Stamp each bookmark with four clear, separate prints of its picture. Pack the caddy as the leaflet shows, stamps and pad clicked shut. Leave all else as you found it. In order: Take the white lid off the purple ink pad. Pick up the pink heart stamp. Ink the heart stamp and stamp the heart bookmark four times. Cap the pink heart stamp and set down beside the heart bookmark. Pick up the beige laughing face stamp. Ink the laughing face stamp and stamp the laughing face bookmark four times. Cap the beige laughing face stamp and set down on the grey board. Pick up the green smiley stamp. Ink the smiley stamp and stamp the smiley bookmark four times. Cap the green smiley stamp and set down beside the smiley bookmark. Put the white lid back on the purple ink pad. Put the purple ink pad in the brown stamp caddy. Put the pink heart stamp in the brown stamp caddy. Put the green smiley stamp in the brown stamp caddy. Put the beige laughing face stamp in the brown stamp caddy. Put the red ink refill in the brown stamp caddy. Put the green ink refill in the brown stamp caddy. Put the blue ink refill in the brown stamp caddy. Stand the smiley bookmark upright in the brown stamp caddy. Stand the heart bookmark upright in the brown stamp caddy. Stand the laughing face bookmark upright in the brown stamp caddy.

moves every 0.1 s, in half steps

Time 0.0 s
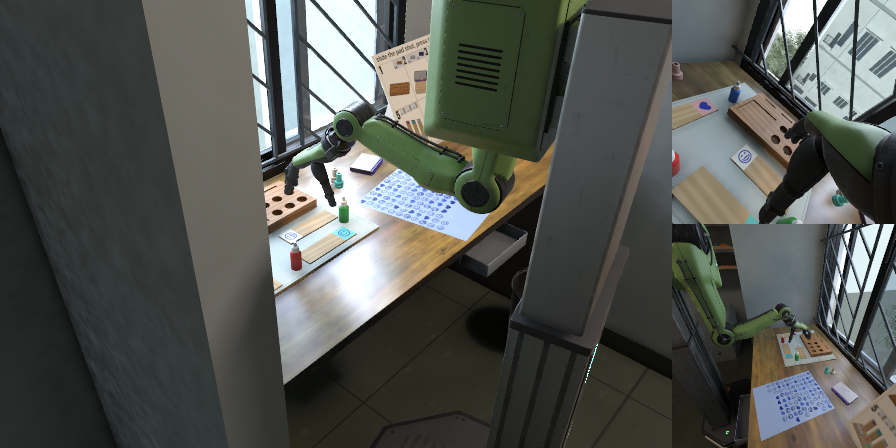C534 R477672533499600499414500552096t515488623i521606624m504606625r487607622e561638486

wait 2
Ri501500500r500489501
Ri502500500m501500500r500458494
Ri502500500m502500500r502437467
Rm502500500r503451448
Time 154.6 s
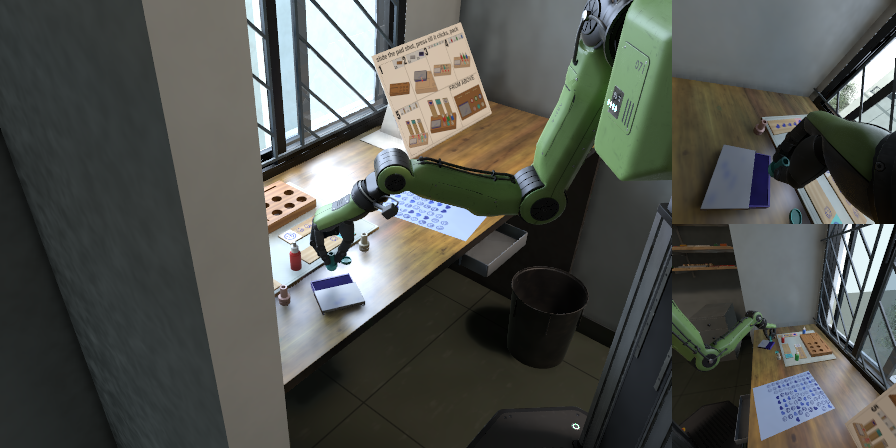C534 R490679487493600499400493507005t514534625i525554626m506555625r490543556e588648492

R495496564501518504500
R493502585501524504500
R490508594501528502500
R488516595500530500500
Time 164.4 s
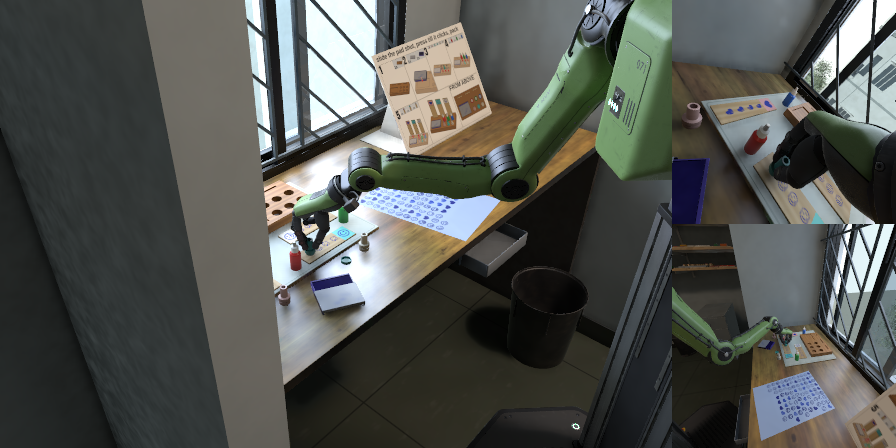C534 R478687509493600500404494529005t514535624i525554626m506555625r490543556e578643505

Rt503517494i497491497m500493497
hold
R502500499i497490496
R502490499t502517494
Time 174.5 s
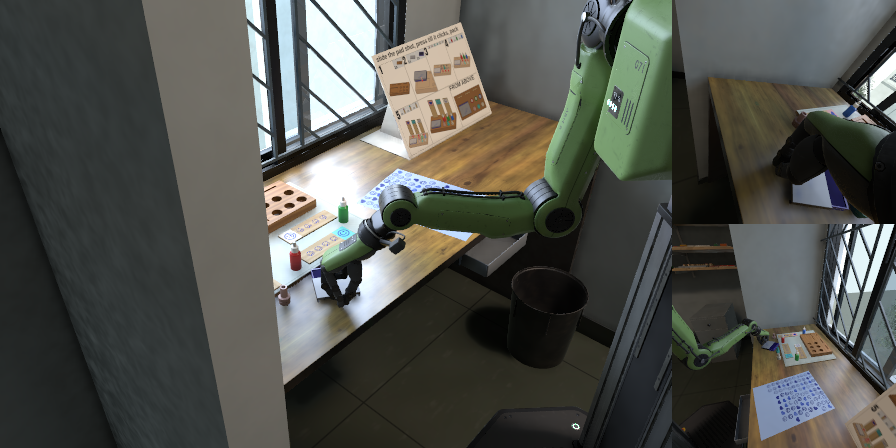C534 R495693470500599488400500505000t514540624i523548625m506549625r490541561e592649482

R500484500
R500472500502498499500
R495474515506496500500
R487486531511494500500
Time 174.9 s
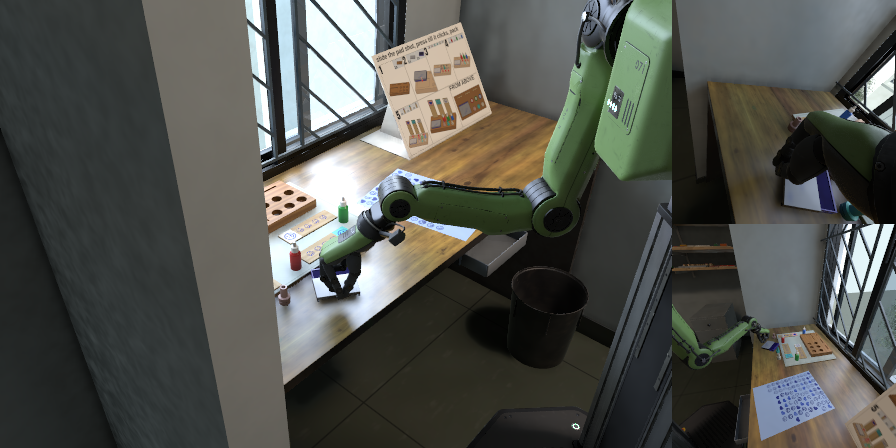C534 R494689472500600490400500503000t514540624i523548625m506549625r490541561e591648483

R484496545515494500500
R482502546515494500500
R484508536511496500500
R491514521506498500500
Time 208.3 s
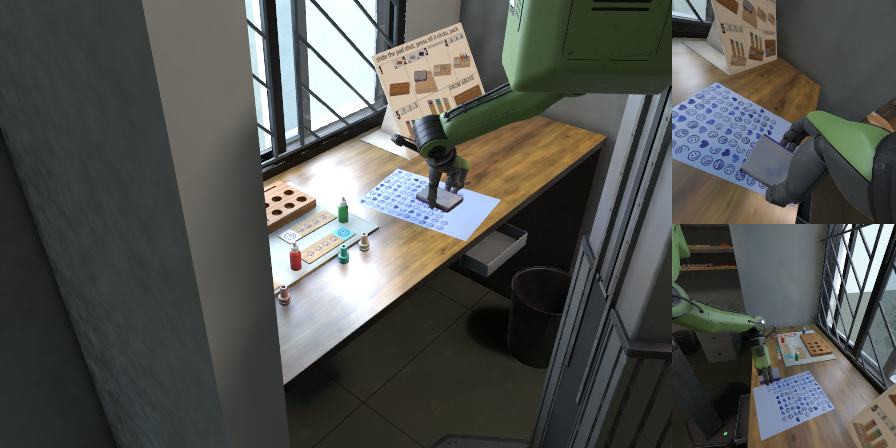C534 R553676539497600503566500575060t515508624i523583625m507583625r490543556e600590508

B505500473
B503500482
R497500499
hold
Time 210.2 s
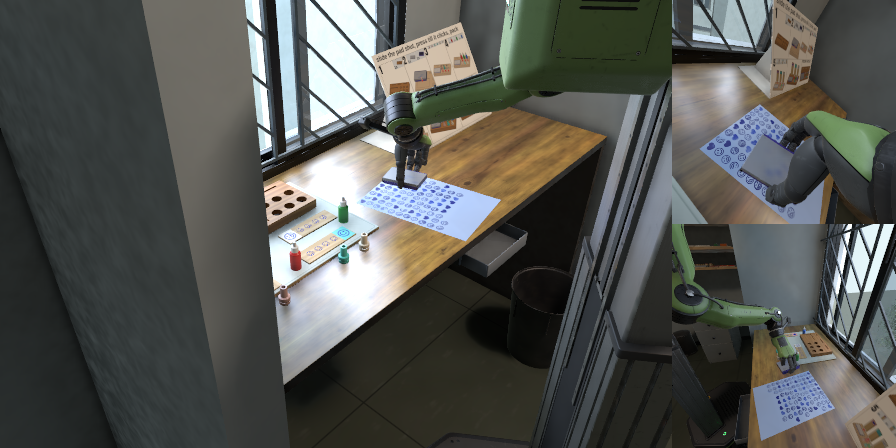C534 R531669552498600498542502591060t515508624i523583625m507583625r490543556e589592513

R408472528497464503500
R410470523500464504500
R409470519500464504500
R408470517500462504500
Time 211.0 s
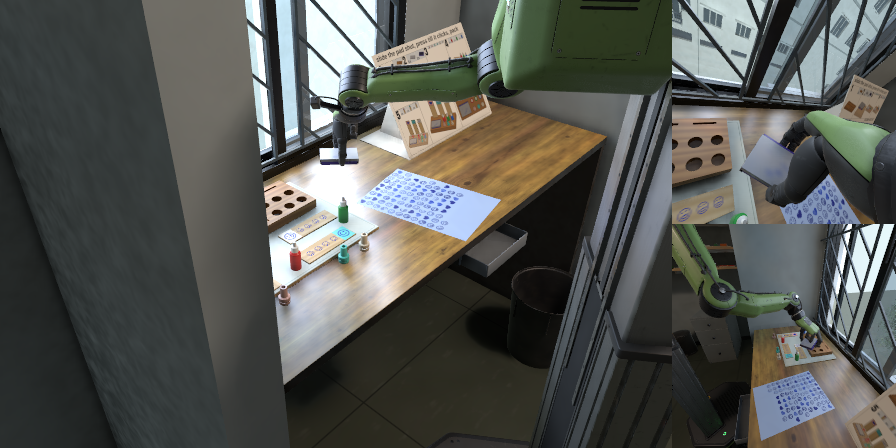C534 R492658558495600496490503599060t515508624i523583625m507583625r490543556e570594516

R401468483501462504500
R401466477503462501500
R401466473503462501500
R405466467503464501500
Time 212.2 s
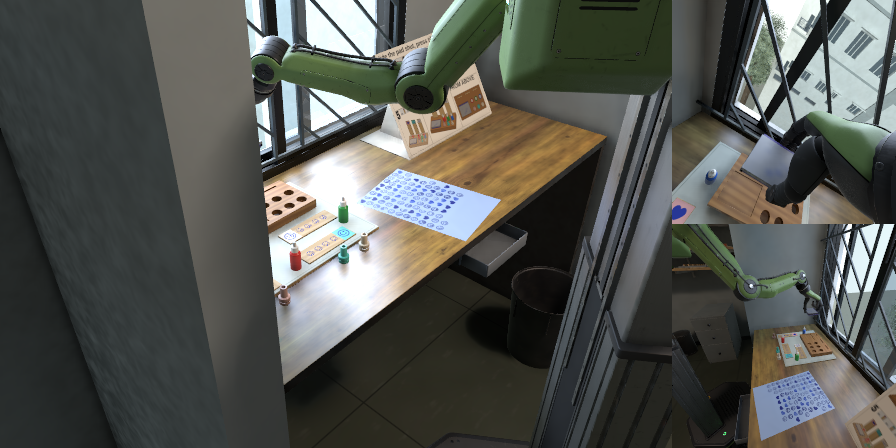C534 R439638533497600497427500568060t515508624i523583625m507583625r490543556e532594501

R487494490500494500500
R499498498
hold
R501500497
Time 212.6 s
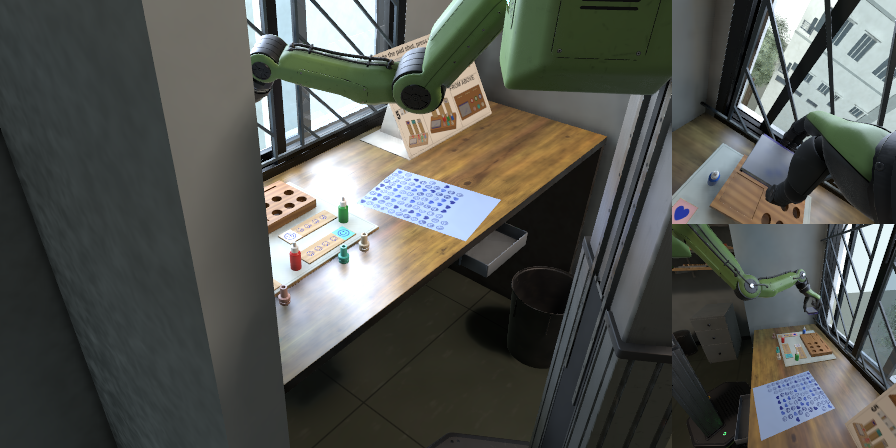C534 R439638533497600497426500567060t515508624i523583625m507583625r490543556e530594500

R499506498e500506500
R500518500e500518500
R500530500e500532500
R500542500e500542500
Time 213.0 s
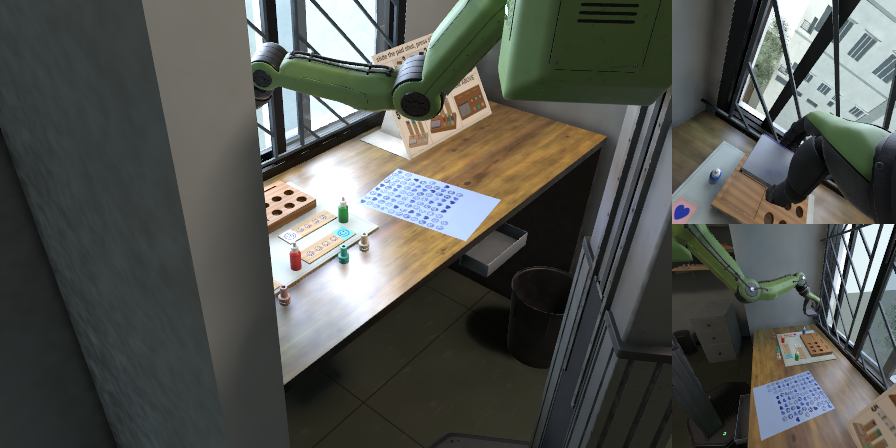C534 R439642532497600497426500567060t515508624i523583625m507583625r490543556e531597500

R500552500e499546498
R500556500e499546498
R499548498e500544500
R499542498e500544500
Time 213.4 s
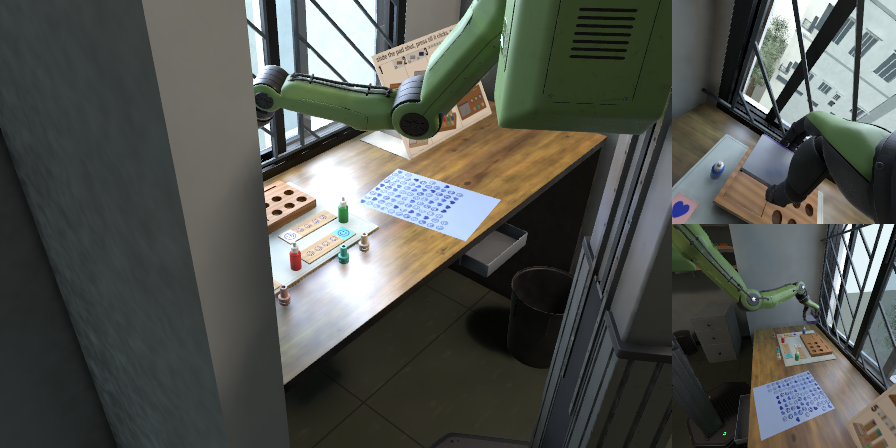C534 R439652532497600497426500567060t515508624i523583625m507583625r490543556e531606500

R500542500e500544500
R500544500e500544500
R500544500e500544500
R500542500e500544500
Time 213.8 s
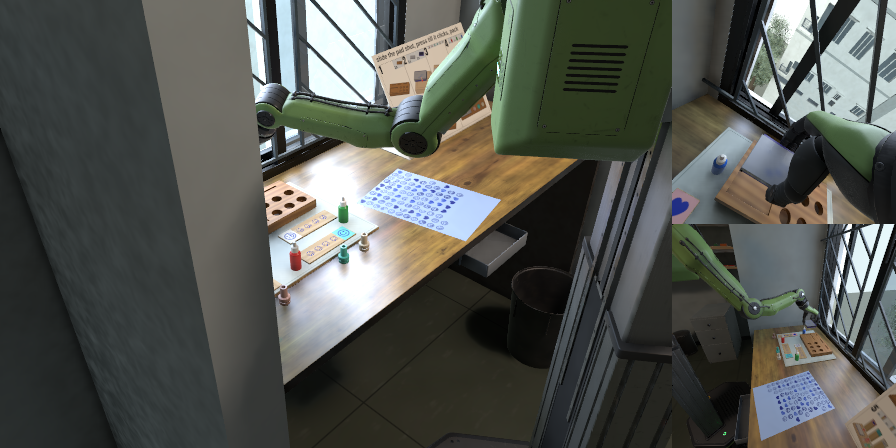C534 R439662533497600497426500567060t515508624i523583625m507583625r490543556e531615500

R500542500e500544500
R500542500e500544500
R500544500e500544500
R500544500e500544500
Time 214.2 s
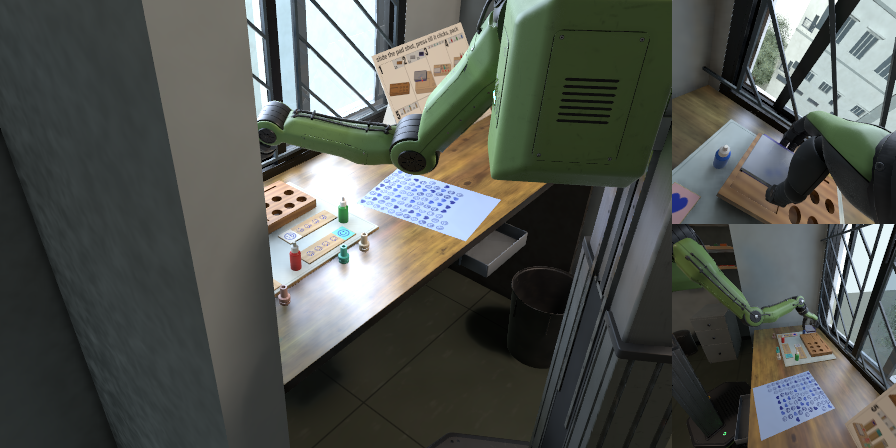C534 R439671533497600497426500567060t515508624i523583625m507583625r490543556e531625500

R499542498e500544500
R501538497e500544500
R501528497e501542502
R500518500e499528503
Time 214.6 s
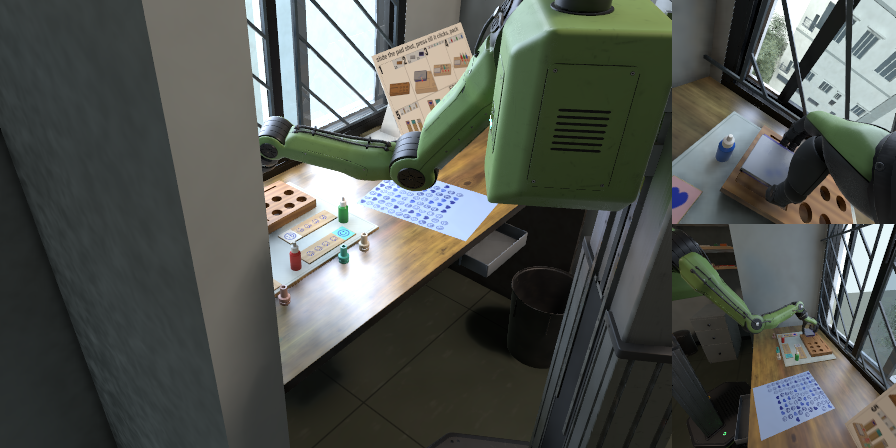C534 R439678532497600497426500567060t515508624i523583625m507583625r490543556e531633500

hold
hold
hold
hold
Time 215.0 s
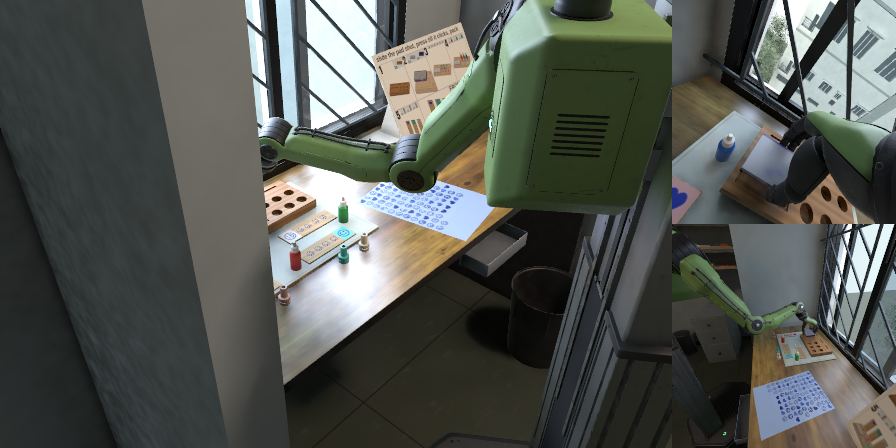C534 R439679532497600497426500568060t515508624i523583625m507583625r490543556e530635500

R504514500
R509526501
R509534501
R504530500500498500500
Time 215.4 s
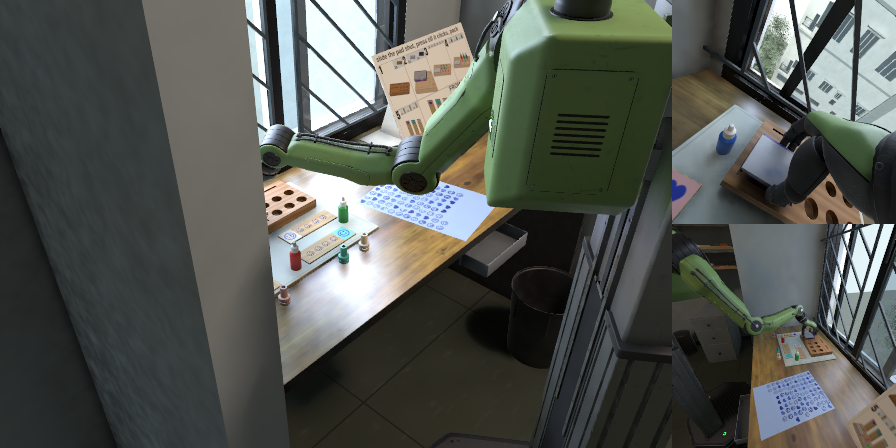C534 R440683533497600497426500567060t515508624i523583625m507583625r490543556e532635500

R502518499
R502506499
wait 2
R500500500t500506500i500498500m499497500
Rt501500500i500499500m500499500
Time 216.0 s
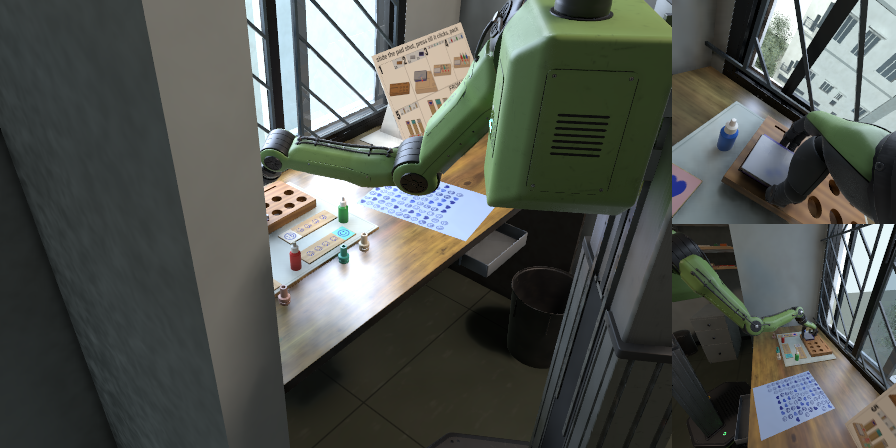C534 R440685533497600497426500567060t515508624i523583625m507583625r490543556e532636500

Rt500498500i500501500m500501500
Rt500497500i500503500m501503500
Rt500497500i500504500m500504500
Rt500494500i500507500m500508500r500499502
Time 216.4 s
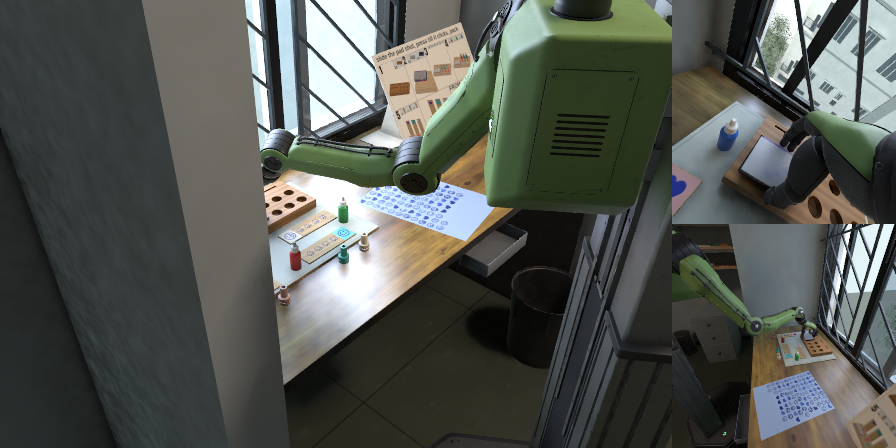C534 R440685533497600497426500567065t516505624i523585625m507585626r490543556e532636500

Rt500496500i500506500r500499505
Rr500498506
Rt499500500r500498506
Rr500499505
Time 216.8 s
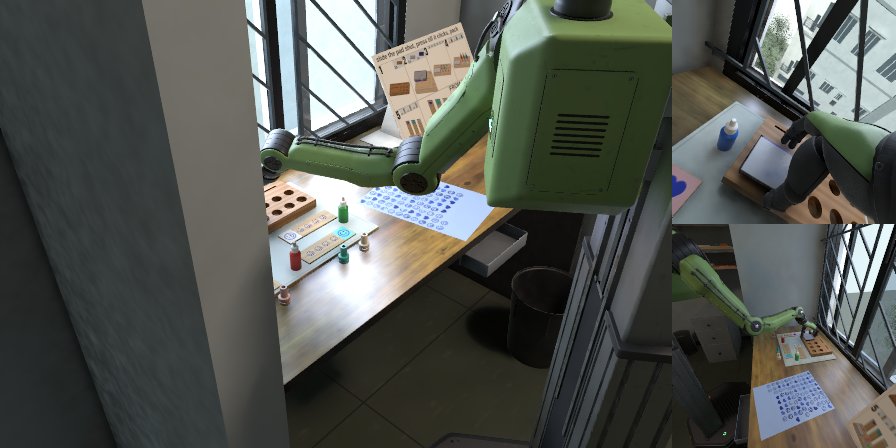C534 R440685533497600497426500567076t515501624i523592625m507592626r490540562e532636500

hold
hold
R500472500500502500500r500500501
R502446495500504500500t500504500i500496500m500496500
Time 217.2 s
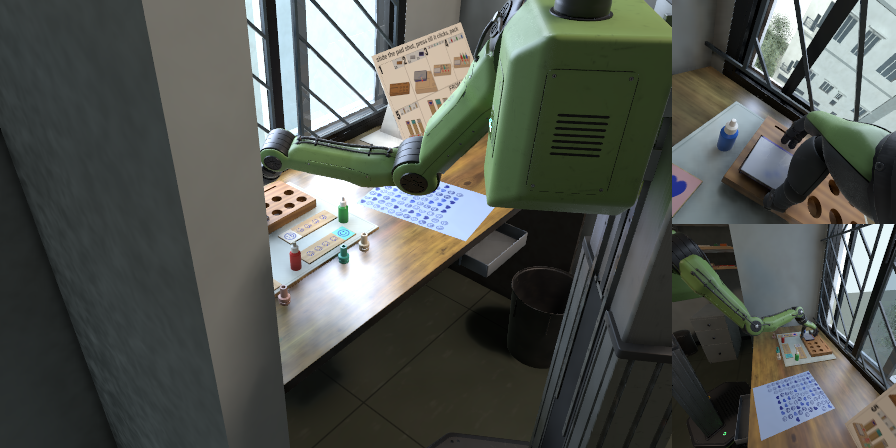C534 R440684533497600497426500567076t515501624i523592625m507592626r490540566e532636500

R507442484503498501500t500512500i500488500m500488500
R514460471505490502500t500512500m500488500
R522478453510478503500t500511500i500489500m500488500
R528492435510470504500t500510500m500495500
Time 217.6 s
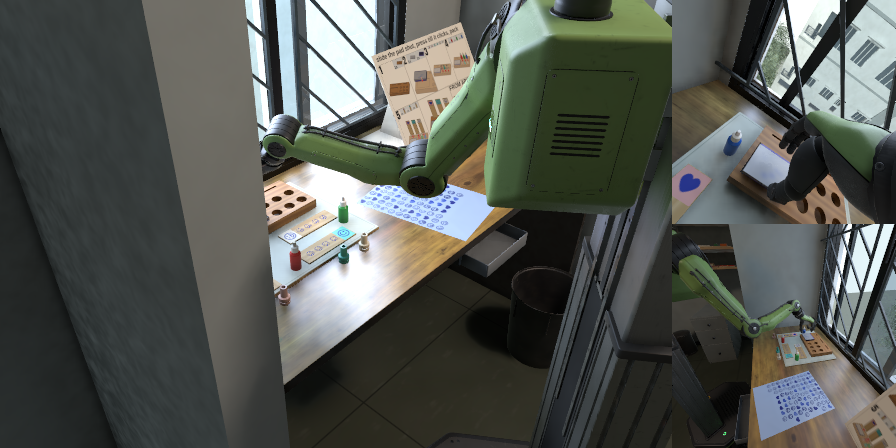C534 R443674527495600500422496562051t515513624i523580626m507579626r490540566e536638499

R537500419510468503500t500508500i500495500m500494500
R539500409507468502500t500502500i500495500m500495500
R542500399504468500500i500499500m500499500
R543502397502470499500t500504499i500497499m500497499r500500499
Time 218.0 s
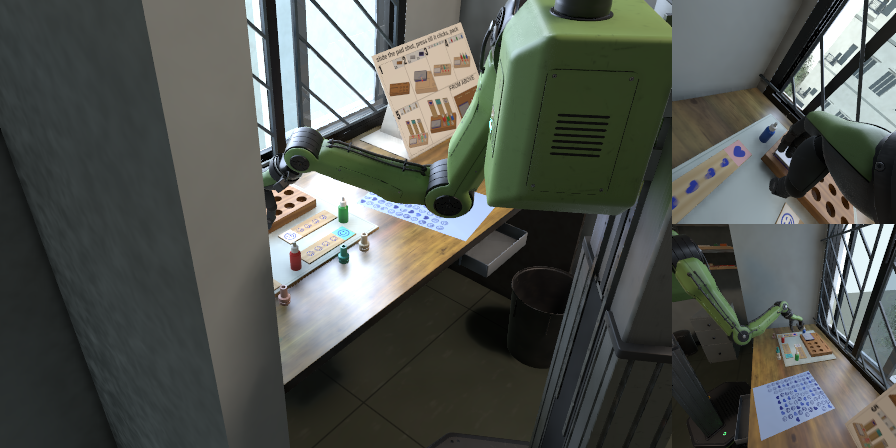C534 R451674510493600505410492542040t515519624i523573626m507573626r490540566e548645491

R544502394501470497500t500502500i500499500m500499500r500501500
R543504397501468497500t500503500i500498500m500497500
R536506412501472497500t501506499i500496500m499496499r500500498
R528510431500476496500t500499500i501500500m500501500r500499500
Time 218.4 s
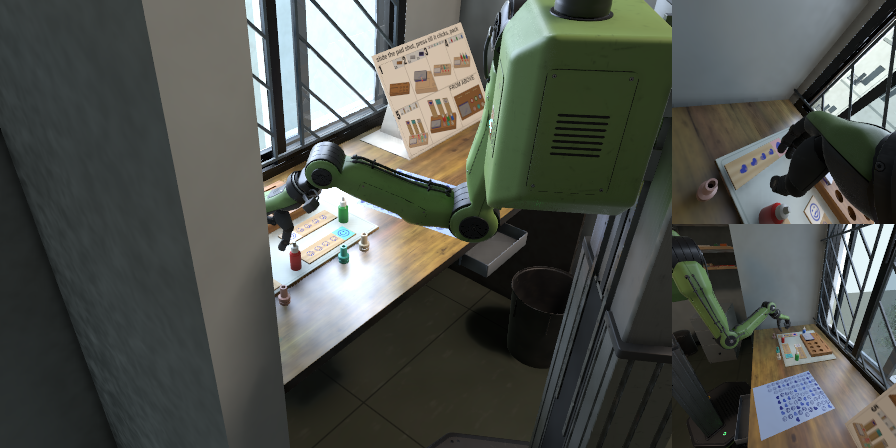C534 R460675490493600505403492522033t515523624i523571625m506570625r490541565e557649478

R527520431498480494500t500498500i500501500m500502500
R529530426494482491500
R527530433492486490500
R521524449494490491500
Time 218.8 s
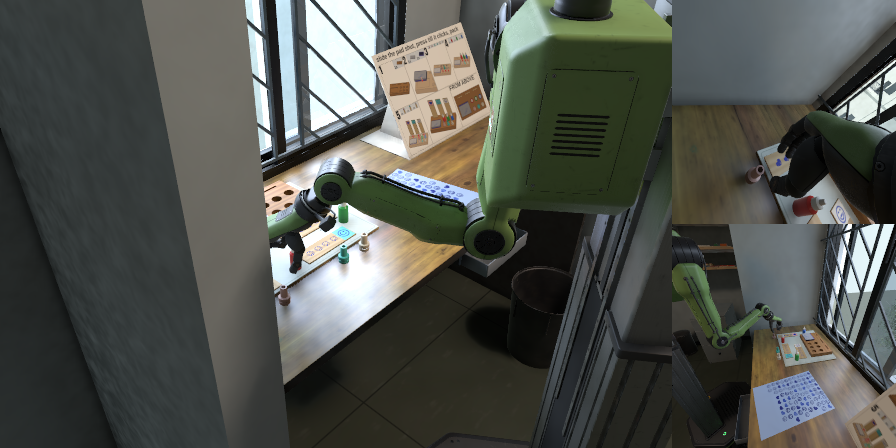C534 R465680477498600501400498509036t515521624i524572625m506572625r490540566e561650467

R510516472496494495500
hold
hold
R499498498
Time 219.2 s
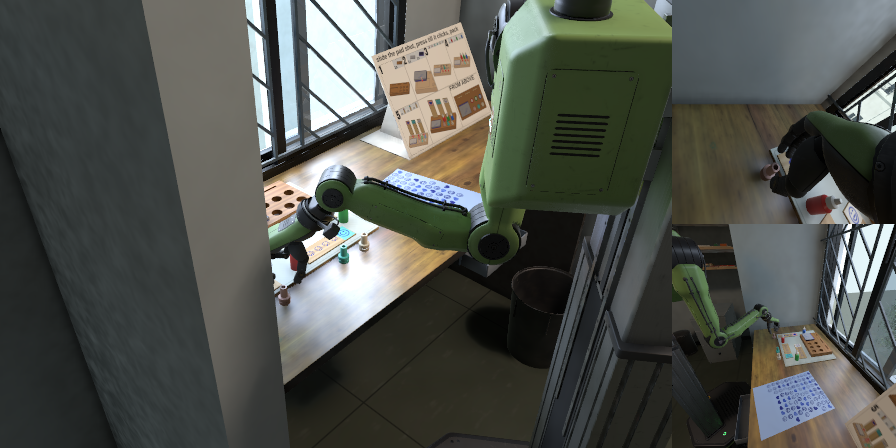C534 R467682473500600500400500507036t515521624i523572625m506572625r490540566e561650464

hold
hold
hold
R496518501
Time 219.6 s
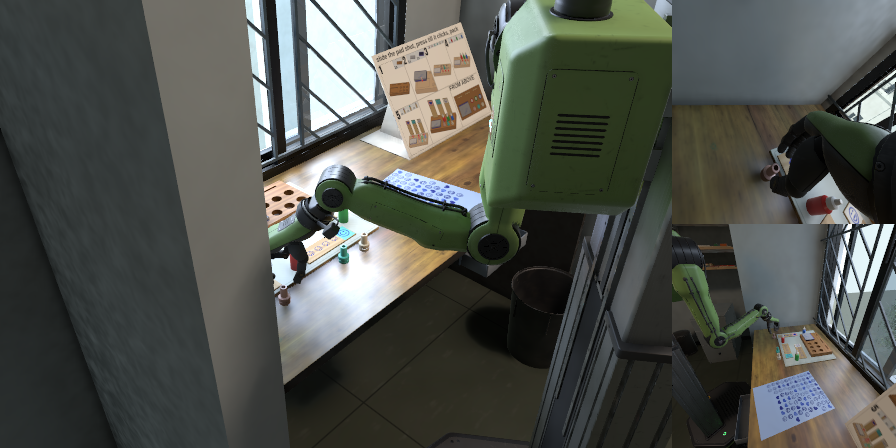C534 R467681473500600500400500507036t515521624i523572625m506572625r490540566e561650464

R494534502
R496542501
R498536501
R500522500
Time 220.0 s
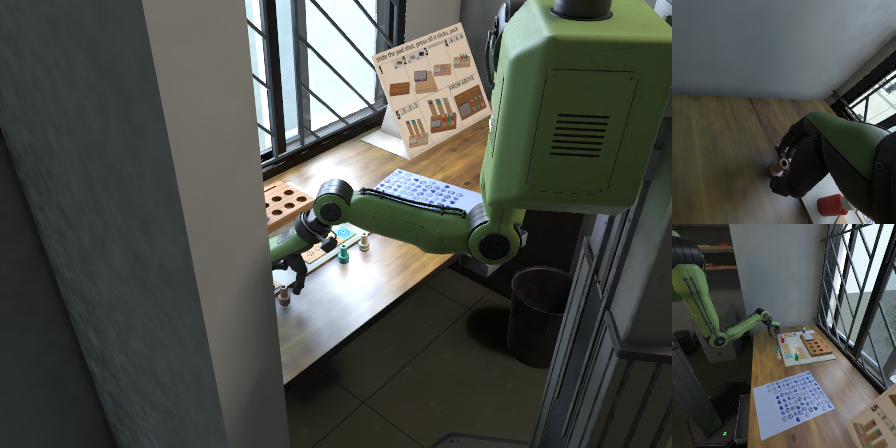C534 R466689473500600500400500507036t515521624i523572625m506572625r490540566e562650464

hold
hold
R500500500500500500500t500504500i500496500m500496500
Ri500495500m500495500
Rt500504500i500495500m500495500
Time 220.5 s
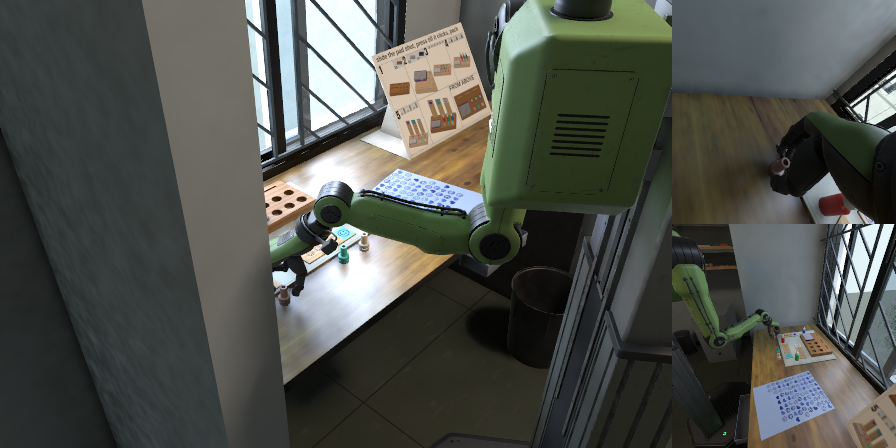C534 R466690473500600500400500507030t515524624i524569625m506569625r490540566e562650464

Rt500503500i500495500m500495500
Rt500503500i500495500m500495500
Rt500503500i500495500m500495500
Rt500504500i500495500m500495500
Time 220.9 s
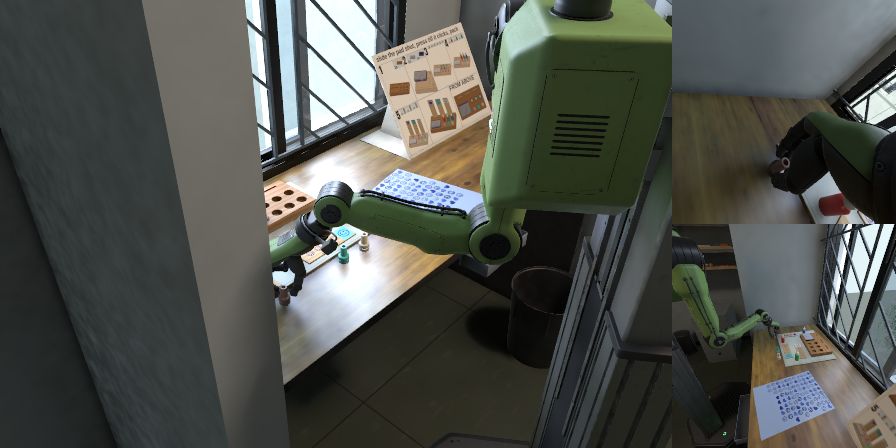C534 R466690473500600500400500507020t515528624i524563625m506563625r490540566e562650464

Ri500495500m500495500
Rt500504500i500495500m500495500
Rt500504500i500495500m500495500
Rt500504500i500495500m500495500
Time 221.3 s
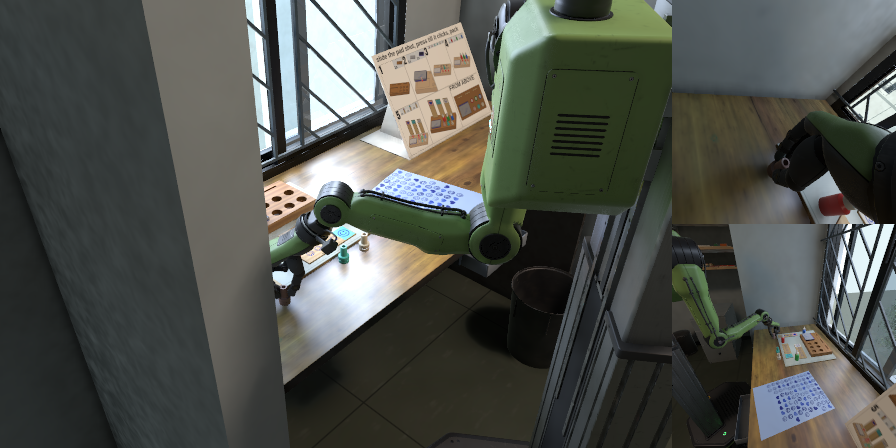C534 R466690473500600500400500507010t515532624i524557626m506557625r490540566e562650464

Rt500499500i500494500m500495500
Rt500504499i500498499m500498499
R500500500t501512497i499496498m499497498r500501498
Rt502519494i498495497m499495496r500500497
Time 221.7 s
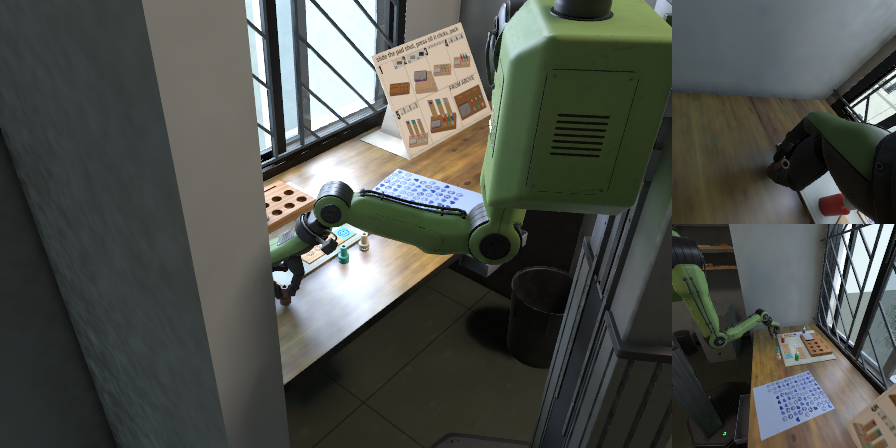C534 R466690473500600500400500507008t515531624i524554626m506555626r490540566e562650464

Ri498493497m499493496r500500497
Rt501517495i498491497m500491496r500500497
Rt501515495i498490496r500500497
Rr500500497
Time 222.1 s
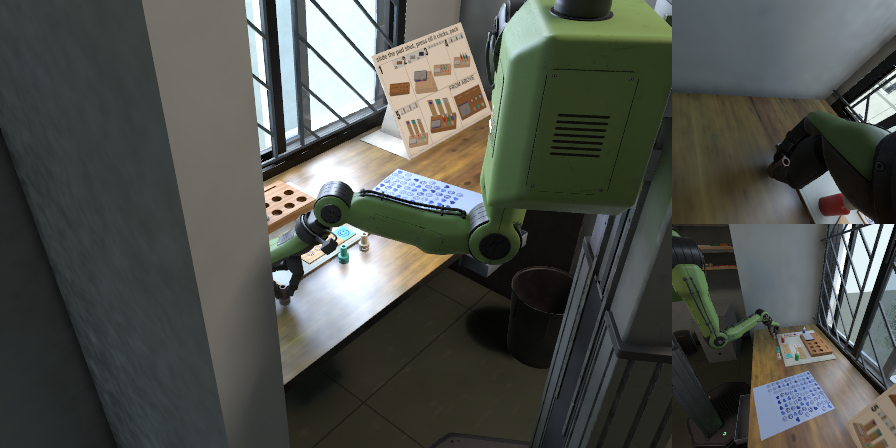C534 R466690473500600500400500507005t516535624i524554626m506555625r490540561e562650464

Rt501516494r500501497
hold
R500494500
R501472502i498492497r500501498
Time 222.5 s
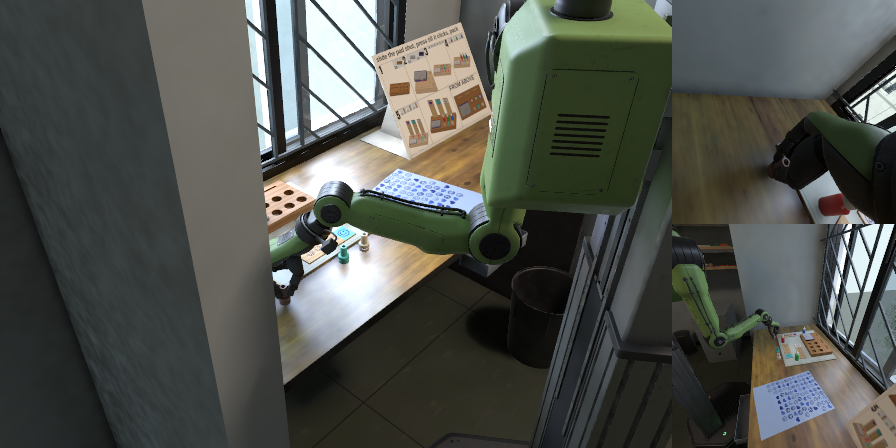C534 R466689473500600500400500507005t516534624i524554625m507555625r490541558e562650464

R500448504501500502500
R500444511501502504500
R500450522503506507500r500501499
R499450546505512513500
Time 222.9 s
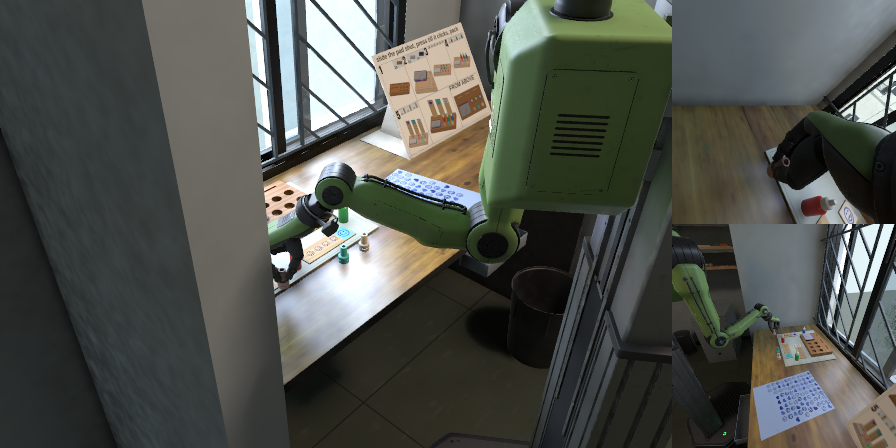C534 R466679476497600501400497509005t516535624i524554625m507555625r490542556e561650466

R497444568507518517500
R492452589506524515500
R487464604504530509500
R485482614503534501500
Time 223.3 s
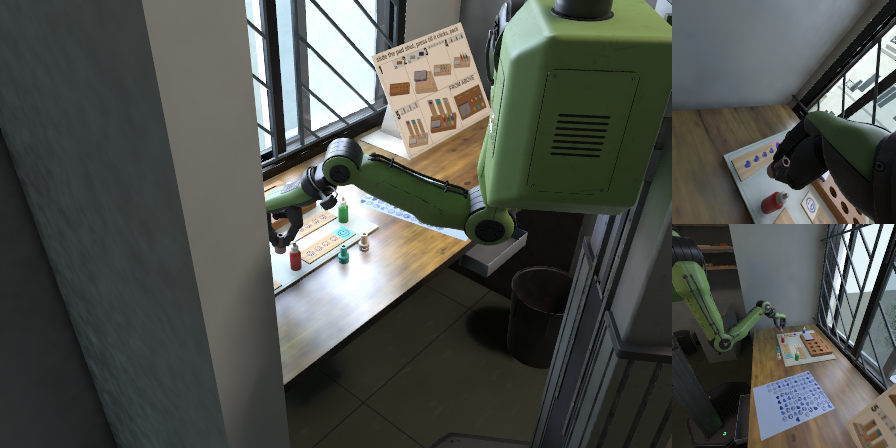C534 R464669492488599506404487525005t516535624i524554625m507555625r490543556e562649480

R482492617501536497500
R482500617500536496500
R482500617500538496500
R481502615500538494500
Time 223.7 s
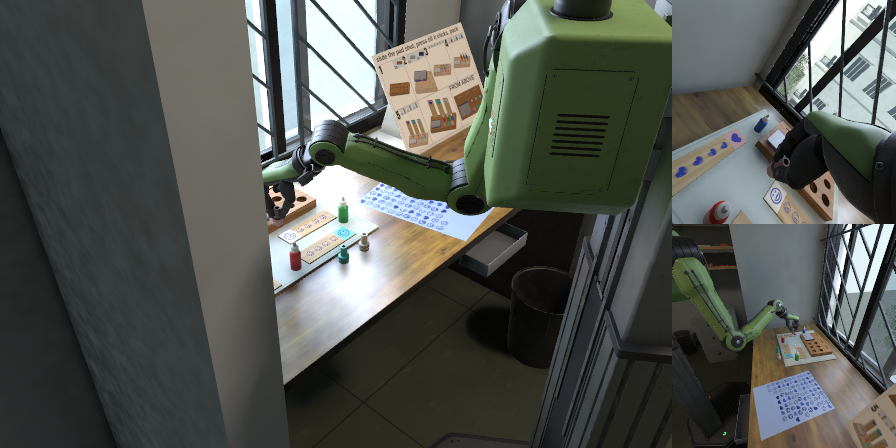C534 R460669516493599508413490548005t516535624i524554625m507555625r490543556e556644497

R482506612498538494500
R485514603497538497500
R489520591495536498500
R492524568496526500500
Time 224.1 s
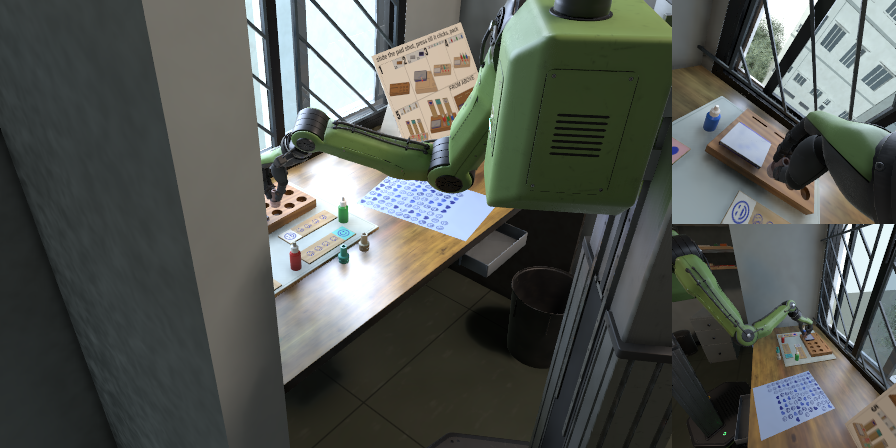C534 R457672536498600506429495570005t516535624i524554625m507555625r490543556e548638507

R497526546497516499500
R501532523498506501500
R500532511500500500500
R501524504
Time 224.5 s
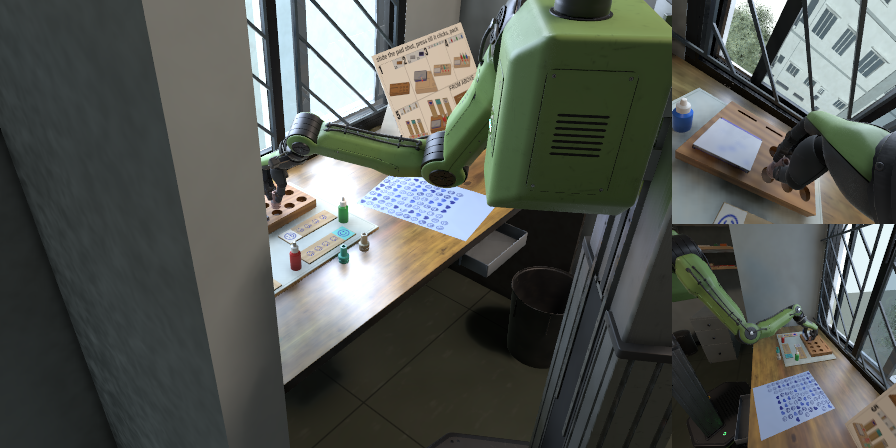C534 R456678543499600504434496575005t516535624i524554625m507555625r490543556e546637508

hold
R502500499501498502500
hold
hold
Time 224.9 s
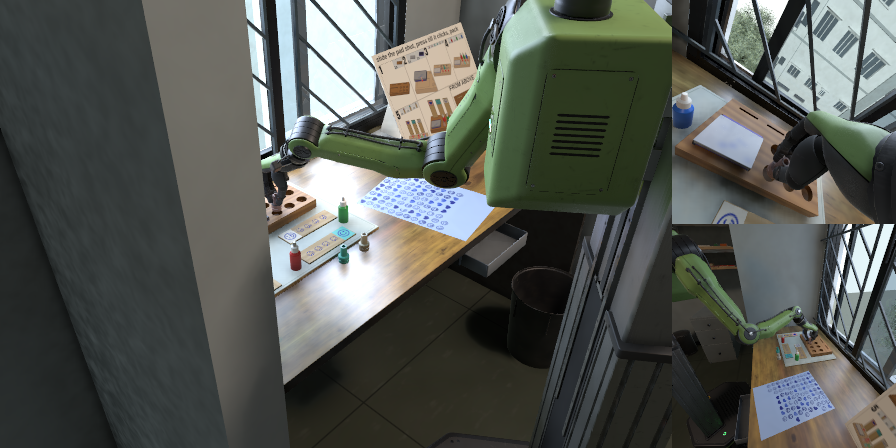C534 R457679543498600504433495574005t516535624i524554625m507555625r490543556e547637508

hold
hold
R498500501493510494500
R498500501489518487500
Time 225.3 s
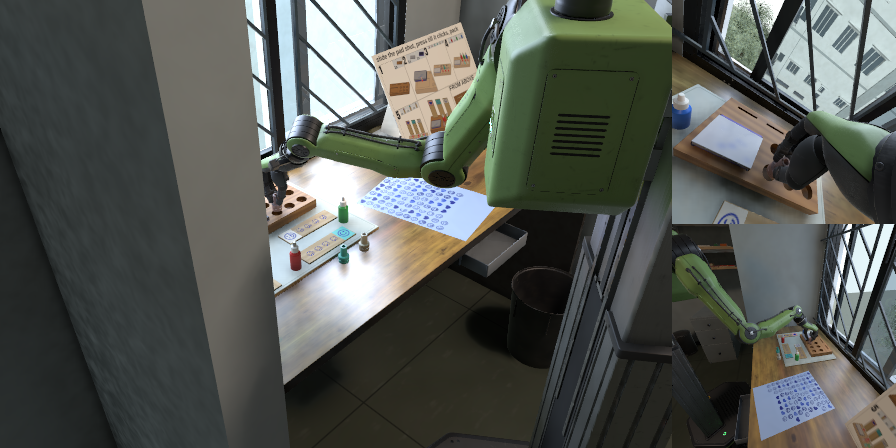C534 R457679543499600503434497575005t516535624i524554625m507555625r490543556e546637508

R496500500485522484500
R498502501485522484500
R499502503485522484500m499490495
R498504505487522484500
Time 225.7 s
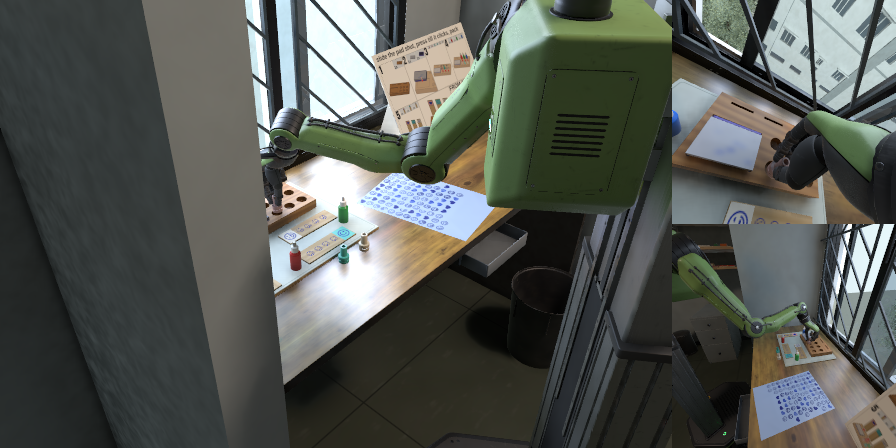C534 R456680543511599491449514585005t516535624i524554625m507555625r490543556e537634507

R495504504487518484500
R495506504489516487500
R495506504494508491500
R498506505
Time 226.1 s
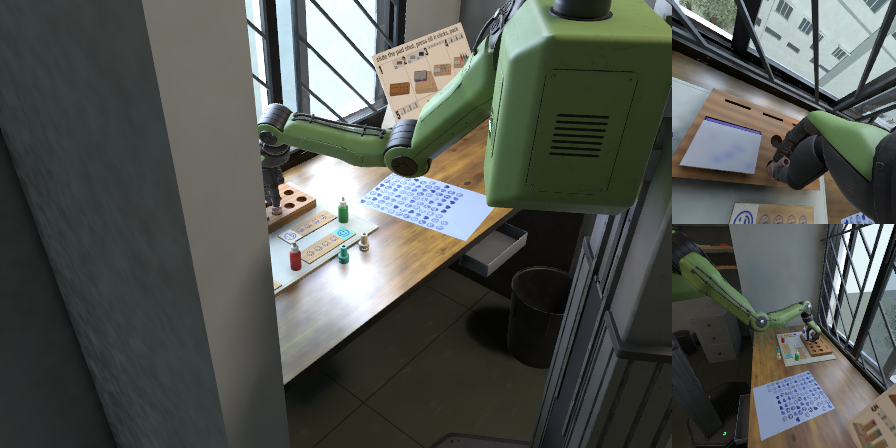C534 R456681543518597483459523588005t516535624i524554625m507555625r490543556e529630507

R500502504504496505500
R499502503508490510500
R502502499513482516500
R505502496517476521500
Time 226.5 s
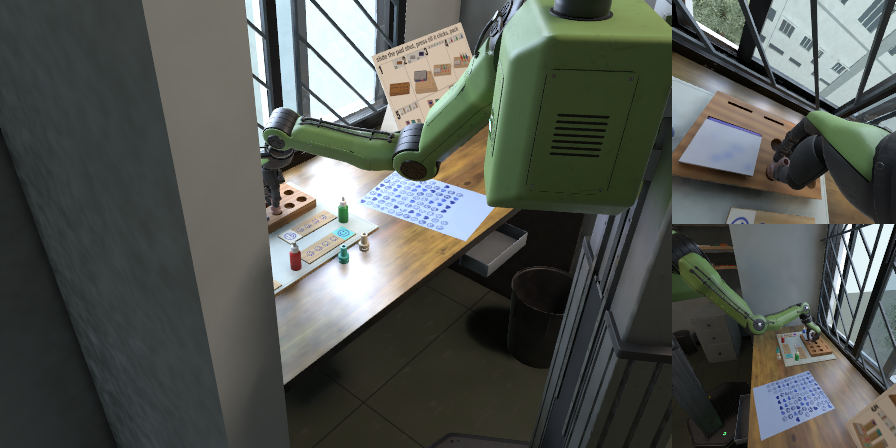C534 R455682544511599490449514585005t516535624i524554625m507555625r490543556e533632507

R506502493517474521500
R506502493516474519500
R505504491514478514500
R505506491510484509500
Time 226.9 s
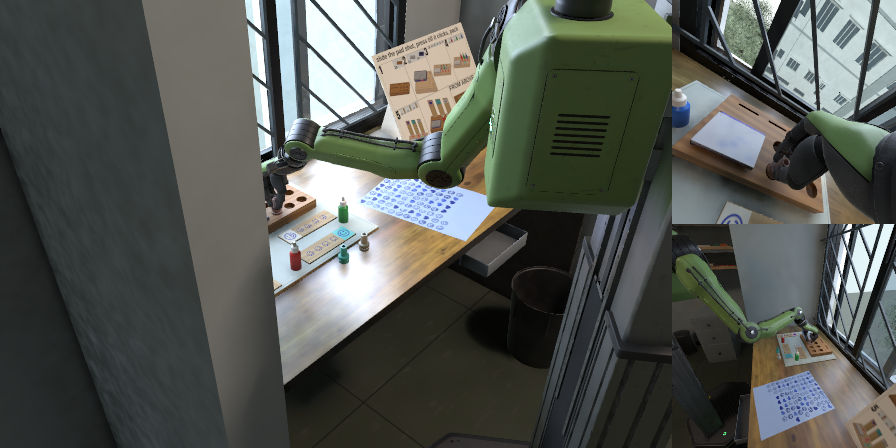C534 R456682543500600501436499577005t516534624i524554625m506555625r490543556e545637508

R502510495504490505500
R501512497
R499510498500498500500
hold
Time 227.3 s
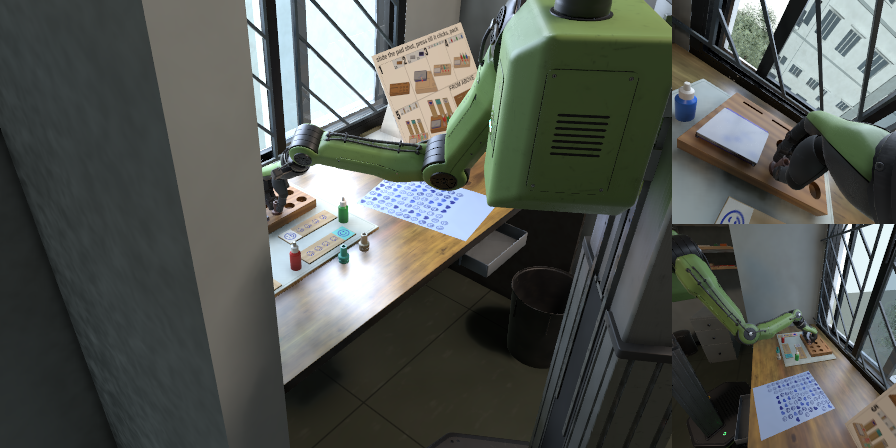C534 R456684543498600503432496573005t516534624i524554625m506555625r490543556e547638507

hold
hold
Rt500508498i499496499m500495498
Rt501500500i500499500m500499500
Rt500499500i500501500m500501500
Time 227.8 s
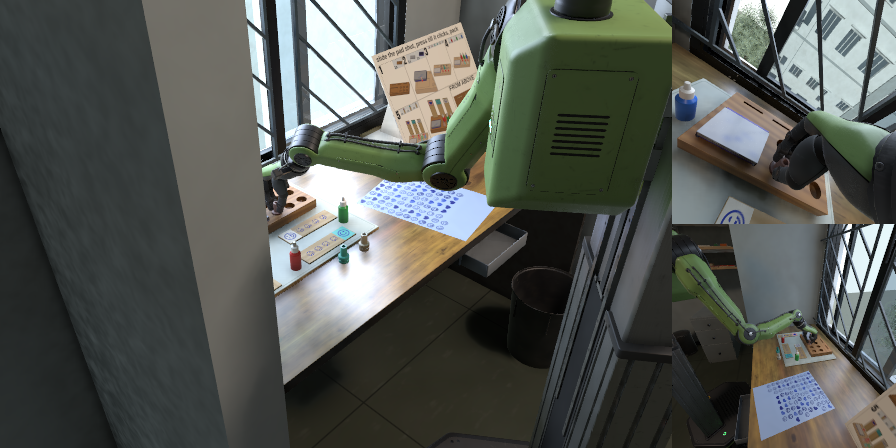C534 R456684543498600503432497573007t516533624i525554626m507555626r490543556e547638507

Rt500498500i500503500m500503500
Rt500497500i500504500m500504500
Rt499494500i500510500m500509500r500499502
Rt499496500i499508500r500499505
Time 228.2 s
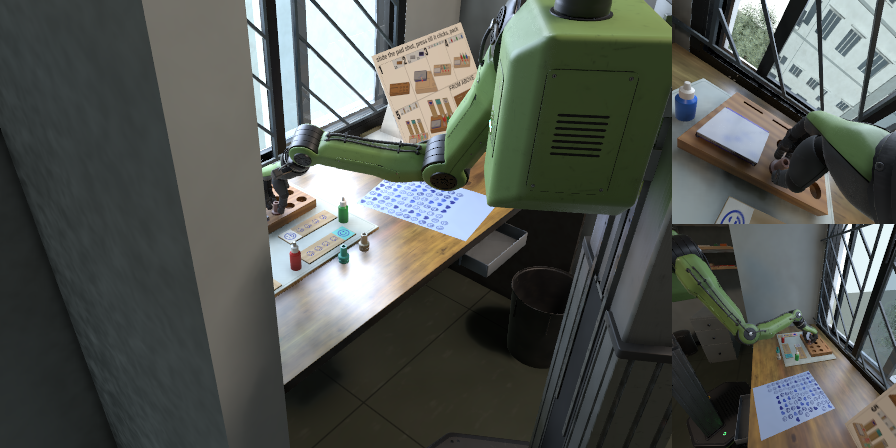C534 R456684543498600503432497573019t516528624i525562626m507562626r490542557e547638507

Rt499500500i499505500m500504500r500499505
Rr500499506
Rr500499505
Rr500499504
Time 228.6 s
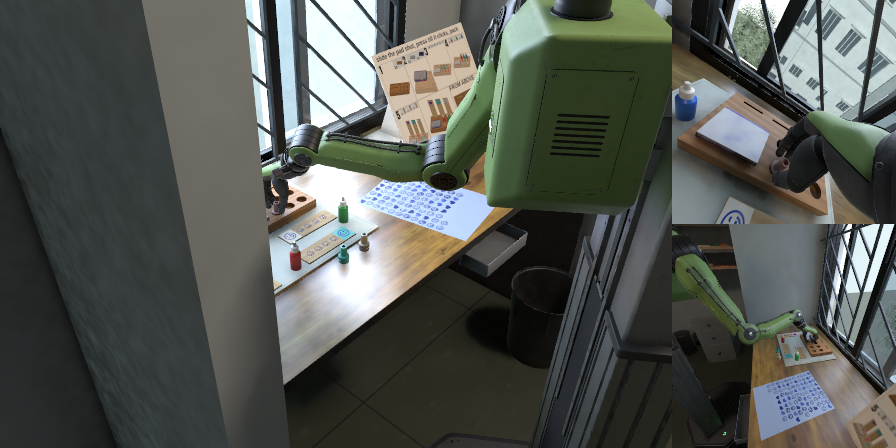C534 R456684543498600503432497573021t515529624i524565626m507564626r490541564e547638507

hold
hold
R502470499500504500500
R503446497500508500500t500496500i500503500m500504500
R511444489503502501500t500492500i500508500m500508500
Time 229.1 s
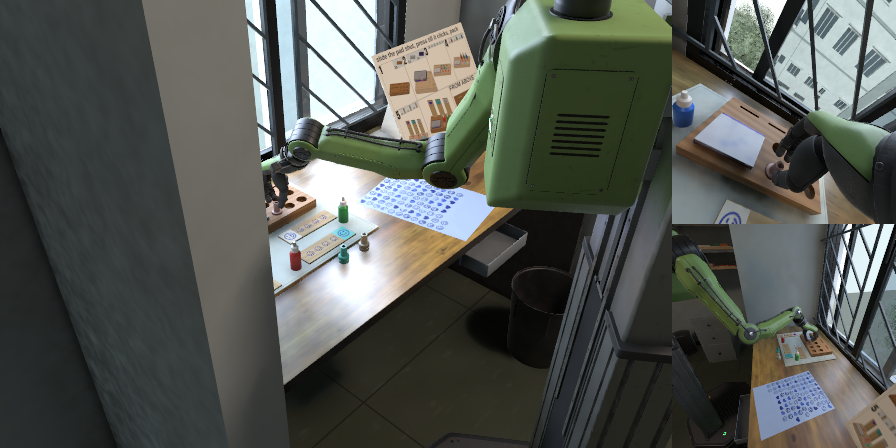C534 R457679543498600503434496575022t515529624i524565626m507565626r490540566e547637508

R520462481505494502500
R525480477508490503500
R528492474506486504500
R539500463506482504500
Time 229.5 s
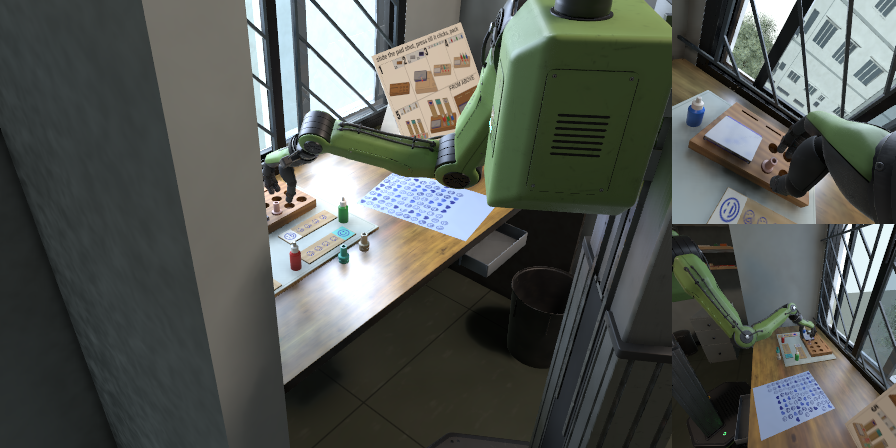C534 R461674538495600507430491571036t515522624i524572626m507572626r490540566e554638509

R554502451506480504500
R571502435503482501500
R580502425499482498500
R585502421499482496500
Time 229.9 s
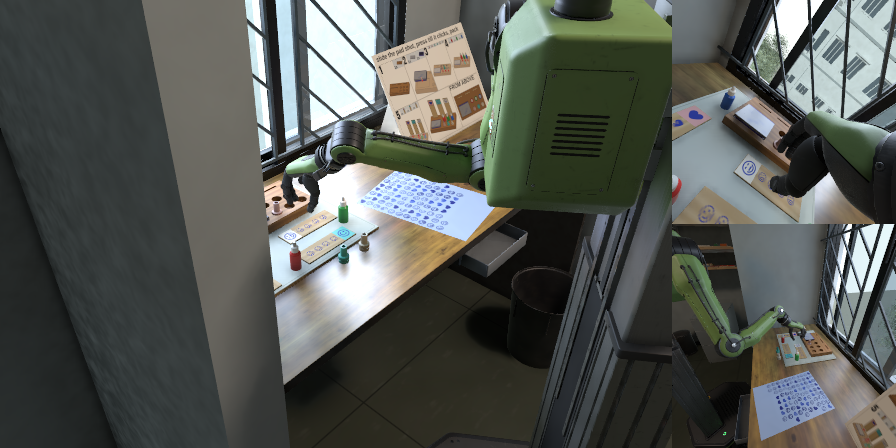C534 R475674527493599510421489561036t515521624i524573626m507572626r490540566e571640508

R585508421498482494500
R580522425493486492500
R571534431488492492500
R556538446488498492500
